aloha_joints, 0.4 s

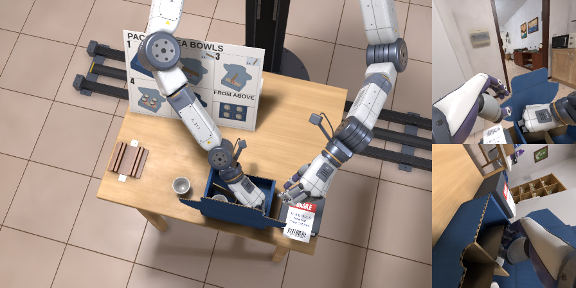R joints 73 9 -117 52 33 -6 27, 718 8 53, 52 -6 -85, 35 93 15, 11, tips 15 34 124, 24 60 125, 6 60 125, -10 41 62, -21 39 58. L joints 36 23 -24 87 56 -45 10, 689 98 254, 24 -59 -77, -89 18 -42, 23, tips 15 -28 124, 24 -66 126, 7 -66 125, -10 -40 66, -21 -39 59. Torso joints 794. Base. Camera 1000 18 1478, -32 -9 -94, -12 99 -5
[0.628, 0.406, -0.424, 1.523, 0.983, -0.793, 0.173, 0.24, 0.015, -0.028, 0.124, 0.024, -0.066, 0.126, 0.007, -0.066, 0.125, -0.010, -0.040, 0.066, -0.021, -0.039, 0.059, 1.277, 0.159, -2.048, 0.911, 0.574, -0.100, 0.474, 0.12, 0.015, 0.034, 0.124, 0.024, 0.060, 0.125, 0.006, 0.060, 0.125, -0.010, 0.041, 0.062, -0.021, 0.039, 0.058, 0.794, 0.000, 0.000, 0.000]

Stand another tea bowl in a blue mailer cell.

[0.630, 0.405, -0.425, 1.523, 0.980, -0.796, 0.176, 0.24, 0.015, -0.028, 0.124, 0.024, -0.066, 0.126, 0.007, -0.066, 0.125, -0.010, -0.041, 0.065, -0.021, -0.040, 0.059, 1.451, 0.299, -2.099, 1.202, 0.660, -0.211, 0.513, 0.12, 0.015, 0.033, 0.124, 0.024, 0.060, 0.125, 0.006, 0.060, 0.125, -0.010, 0.040, 0.065, -0.021, 0.039, 0.059, 0.793, 0.000, 0.000, 0.000]
